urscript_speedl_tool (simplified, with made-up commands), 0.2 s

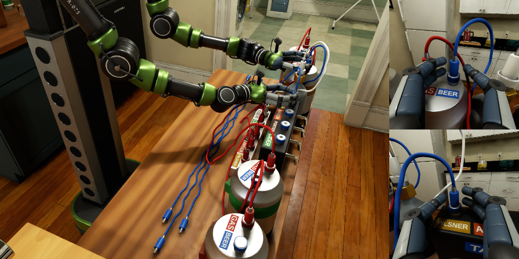R 325 546 855, 98 -2 -20, -20 -4 -98, 29, tips 0 -23 145, 12 22 146, -12 22 146. L 414 513 1027, 98 -2 -20, -20 3 -98, 31, tips 0 26 146, 12 -22 147, -12 -22 147. Base. Camera 747, 0 63 78, 100 0 0

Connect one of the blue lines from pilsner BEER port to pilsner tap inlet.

right: speedl(in_tool([0.001, -0.001, -0.005, 0.00, 0.00, 0.00]), a=5)
right: rq_move(198)
right: set_thumb([0.000, 0.000, 0.000])
right: set_index([0.000, 0.000, 0.000])
right: set_middle([0.000, 0.000, 0.000])
left: speedl(in_tool([0.002, 0.003, -0.005, 0.00, 0.00, 0.00]), a=5)
left: rq_move(192)
left: set_thumb([0.000, -0.011, -0.001])
left: set_index([0.000, 0.000, 0.000])
left: set_middle([0.000, 0.000, 0.000])
set_base([0.000, 0.000, 0.00])
